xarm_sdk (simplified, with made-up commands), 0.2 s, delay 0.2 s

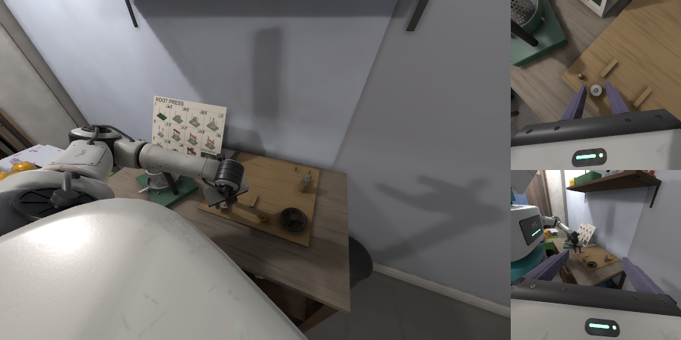R 376 -294 410, 22 96 -19, 97 -23 -6, 128. L 344 415 39, 13 42 -90, 95 -31 0, 46. Base. Head 43 41. Camera 132 57 552, 55 51 -66, 68 -73 0
right.set_servo_cartesian([375.8, -294.4, 409.9, -160.7, -78.7, 57.7])
right.set_gripper_position(850)
left.set_servo_cartesian([344.3, 415.3, 38.8, 180.0, -25.9, 72.0])
left.set_gripper_position(306)
base.move(0.0, 0.0, 0.0)
head.move(43.1, 41.3)

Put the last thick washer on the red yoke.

right.set_servo_cartesian([375.7, -294.3, 410.0, -160.7, -78.7, 57.7])
left.set_servo_cartesian([345.2, 416.6, 32.9, 179.9, -25.9, 72.0])
left.set_gripper_position(272)
head.move(43.0, 41.3)
